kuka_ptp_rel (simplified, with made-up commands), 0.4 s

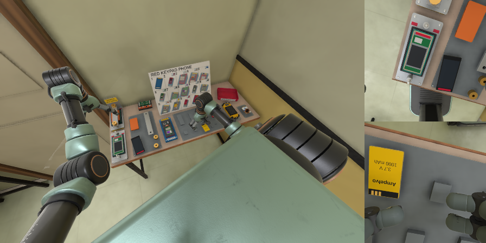R joints -1 31 101 32 -98 -86, 416 -385 43, 0 1 -100, -2 100 1, 40, tips 0 -29 129, 12 28 131, -12 27 130. L joints 52 -18 63 -12 -116 99, 626 88 245, 0 0 -100, 0 -100 0, 126, tips 0 75 145, 12 -74 147, -12 -74 147. Torso joints 823. Base. Head -35 55. Camera 113 -43 735, 46 -32 -82, -57 -82 0

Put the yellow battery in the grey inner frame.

R: PTP_REL {A1 -5.88, A2 9.10, A3 -0.27, A4 8.44, A5 7.03, A6 11.83}
R: GRIP(39.2)
L: PTP_REL {A1 0.09, A2 0.12, A3 -0.20, A4 0.15, A5 0.09, A6 0.01}
